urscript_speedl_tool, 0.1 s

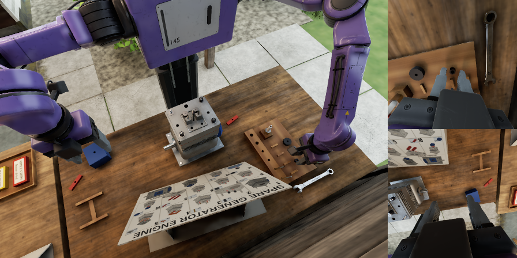R -259 414 159, 0 100 0, -91 0 -41, 60. L 372 697 228, 0 100 0, 4 0 -100, 26. Base. Camera 1539, -3 89 46, 100 4 0

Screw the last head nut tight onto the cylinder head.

speedl(in_tool([0.000, 0.000, 0.000, 0.00, 0.00, 0.00]), a=5) # right
rq_move(91) # right
speedl(in_tool([0.000, -0.003, 0.039, 0.00, 0.00, 0.04]), a=5) # left
rq_move(184) # left
set_base([0.000, 0.000, 0.00])
